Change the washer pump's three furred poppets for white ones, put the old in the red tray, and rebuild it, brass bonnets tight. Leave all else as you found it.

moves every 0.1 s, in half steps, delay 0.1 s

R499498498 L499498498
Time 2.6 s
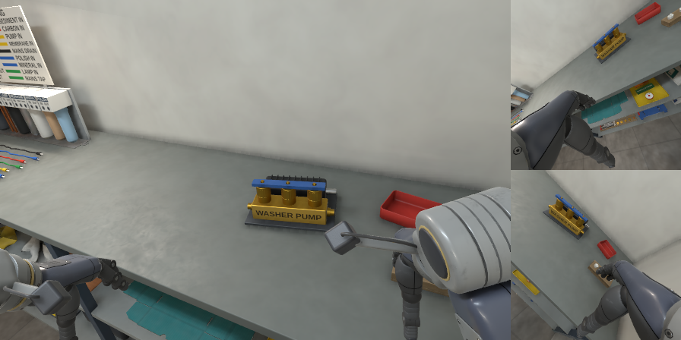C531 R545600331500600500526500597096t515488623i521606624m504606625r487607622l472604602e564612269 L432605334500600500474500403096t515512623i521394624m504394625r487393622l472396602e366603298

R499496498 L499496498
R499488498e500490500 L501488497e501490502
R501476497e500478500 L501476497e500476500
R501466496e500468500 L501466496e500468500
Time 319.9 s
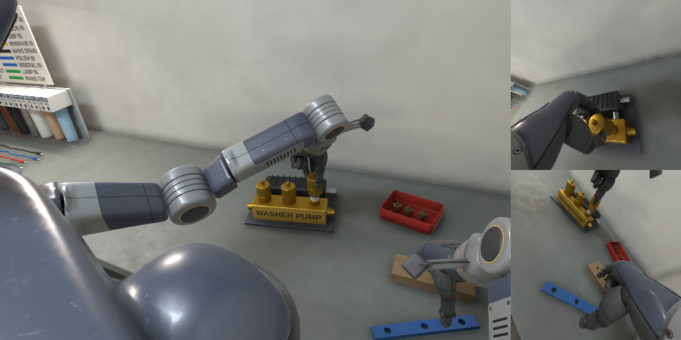C531 R566625349500600500499500600053t515502624i515596625m506543574r490540566l479539560e545604256 L528616429500600500521500402031t515476624i524430625m506431626r490457556l478458551e460589385

Rt501511484i500488486 L499522499
Rt501510486i501490485 L497510497
Rt501510492i502490492 L496502499
Rt499501500i500499500m500500499l500500499 Lt501484496m500508497
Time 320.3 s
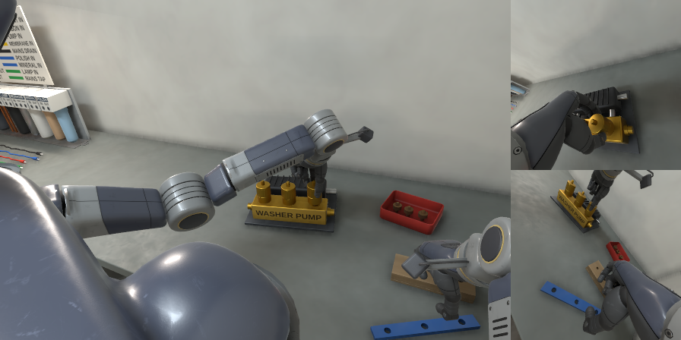C531 R566625349500600500499500600031t516515609i515579611m506543574r490540566l479539560e545604256 L528621429500600500521500402031t515476624i524430625m506431625r490457556l478458551e459592385

Rt500503499i500500499m501500500l501500500
Rt500500499i500497498m501500500 L496502499500506500500t501482496i499509498
Rt500503498i501493497m500500499r500500499l500500499 L496502499500538500500
Rt500502500i500497500m499500500r500500501l499500500 L497502500499572501500i499510498e444552532
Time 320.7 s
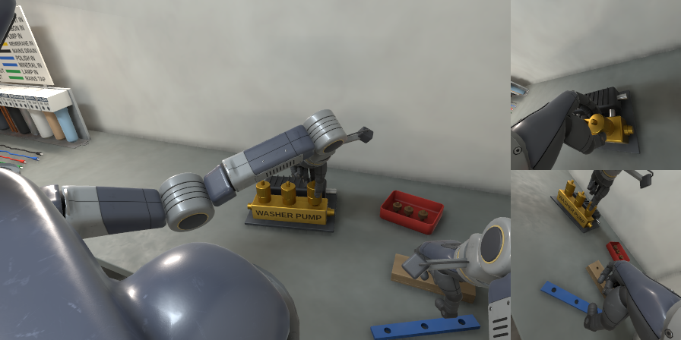C531 R566625349500600500499500600025t516519607i516575608m507544574r490540566l479539559e545604256 L528621429500600500519500402030t515476624i524430625m506432625r490457556l478458551e459593385

Rt500502500i500499500r499500500 L497502500499594501500
Rt500504499i500497499m500500498r500500498l500500499 L496502499500604500500
Rt501500500i500501500m500500501r500500501l501500500 L497502497500608500500
Rm500500501r500500501 L497502497500610500500t501484496i499509498m500507498
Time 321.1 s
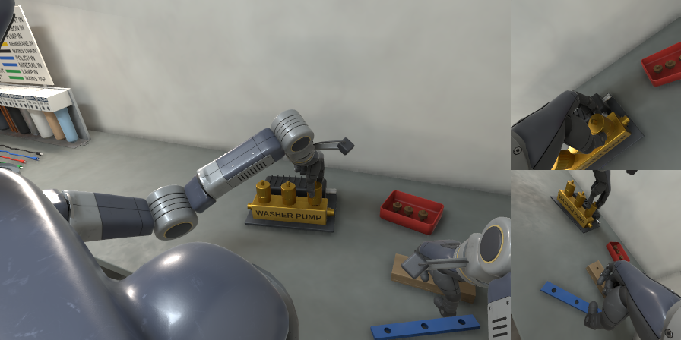C531 R565625349500600500499500600020t516522606i517571607m506544573r490540565l478539559e545604256 L528621430500600500455500411030t515476624i524430625m506432625r490457556l478458551e446604392

Rt500498501 L497502497499610499500t501485496
L496502496499610499500t501486497m500507498
L496502496500610500500
L496504496500608500500i499509498
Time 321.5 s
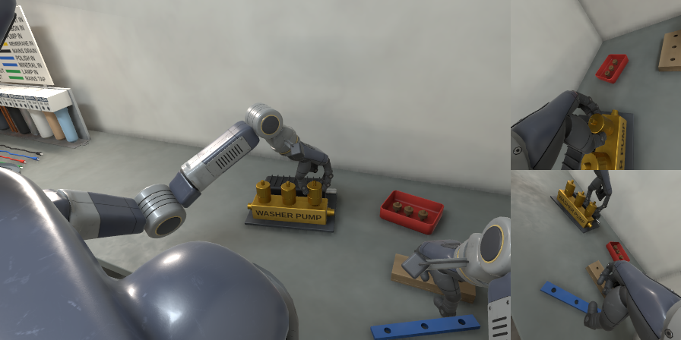C531 R566625349500600500499500600021t517521607i517572608m506544574r490540566l479539559e545604256 L528621430499600500404499473030t515476624i524430625m506431625r490457556l478458551e439604398

L496502496499582499500
L494502494497538497500
L494502494499510499500
hold
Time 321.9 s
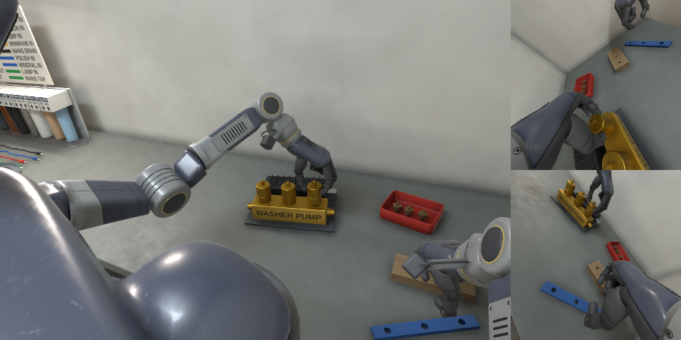C531 R566625349500600500499500600021t517521607i517572608m506544574r490540566l479539559e545604255 L528621430500600500404500529031t514476624i524430625m506431625r490457556l478458551e443595401

hold
L494502497t501493499i499504499m500503499
L494502497500496500500t501500500i500500501m500501500
L494504497499460501500t500501500i500499500m500499500
